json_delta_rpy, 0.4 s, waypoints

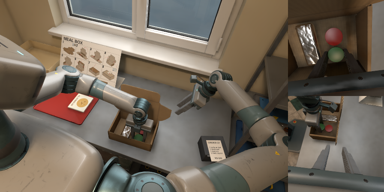R 636 -231 220, -4 48 -87, 100 4 -3, 40. L 516 -72 26, 0 0 -100, 6 -100 0, 50. Base. Camera -12 -248 968, 65 20 -73, 35 -94 5

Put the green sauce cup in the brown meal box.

{"right": {"position": {"x": 0.0, "y": 0.1, "z": 0.0}, "rotation": {"roll": -0.1, "pitch": 0.0, "yaw": 0.0}}, "left": {"position": {"x": 0.2, "y": 0.9, "z": 0.9}, "grip": 0.51}, "base": {"forward": 0.0, "left": -0.2, "turn_left": 0.0}}
